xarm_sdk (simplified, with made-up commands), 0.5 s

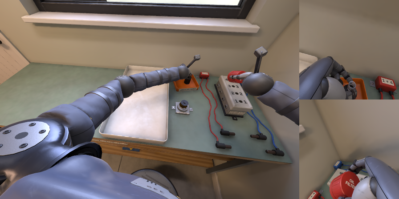R 697 -172 223, 69 38 -61, 48 -88 0, 50, tips 16 13 124, 24 78 125, 7 78 126, -10 43 56, -22 42 51. L 800 63 92, 53 -51 -68, -69 -73 0, 5, tips 15 -32 124, 16 -60 125, 7 -44 70, -10 -40 62, -21 -40 56. Base. Head 26 51. Camera 119 33 578, 56 28 -78, 44 -90 0
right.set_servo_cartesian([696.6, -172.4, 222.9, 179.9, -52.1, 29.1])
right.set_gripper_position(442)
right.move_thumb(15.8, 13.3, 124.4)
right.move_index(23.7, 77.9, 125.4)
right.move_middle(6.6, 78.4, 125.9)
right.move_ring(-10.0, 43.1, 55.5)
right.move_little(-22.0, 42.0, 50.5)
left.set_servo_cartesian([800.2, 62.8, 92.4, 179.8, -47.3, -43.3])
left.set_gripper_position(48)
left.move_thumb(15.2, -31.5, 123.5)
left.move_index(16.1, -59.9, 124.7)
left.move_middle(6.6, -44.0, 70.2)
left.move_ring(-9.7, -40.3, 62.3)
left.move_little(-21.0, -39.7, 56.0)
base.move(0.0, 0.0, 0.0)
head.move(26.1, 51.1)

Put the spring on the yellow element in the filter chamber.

right.set_servo_cartesian([696.0, -172.2, 223.1, 179.8, -52.1, 29.1])
right.set_gripper_position(312)
right.move_thumb(18.3, 48.1, 115.4)
right.move_index(22.3, 60.7, 122.4)
right.move_middle(6.8, 60.7, 120.9)
right.move_ring(-10.2, 43.4, 55.4)
right.move_little(-21.6, 42.0, 50.5)
left.set_servo_cartesian([712.7, 50.4, 124.8, 179.9, -47.2, -39.6])
left.set_gripper_position(0)
left.move_thumb(16.3, -41.9, 120.2)
left.move_index(17.5, -49.6, 121.1)
left.move_middle(6.7, -44.1, 64.5)
left.move_ring(-9.6, -41.2, 56.8)
left.move_little(-21.4, -40.9, 52.0)
base.move(-0.1, 0.0, 0.0)
